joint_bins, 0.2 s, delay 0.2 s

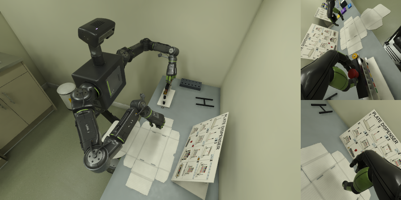R joints 77 48 -79 132 51 -80 64, 414 -104 172, 0 0 -100, 94 33 0, 28, tips 15 17 124, 15 76 125, 6 43 74, -10 40 66, -21 39 59. L joints 60 80 -54 109 116 -76 -57, 381 316 199, 3 2 -100, -15 99 2, 23, tips 15 -26 125, 24 -64 125, 6 -64 125, -10 -43 56, -22 -42 51. Torso joints 424. Base. Camera 524 -580 897, -22 66 -72, 95 32 1

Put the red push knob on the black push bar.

128 128 128 128 128 128 128 73 128 128 128 128 128 128 128 128 128 128 128 128 128 128 128 128 129 128 129 128 129 128 21 128 128 128 128 128 128 128 128 128 128 128 128 128 128 128 128 128 128 128
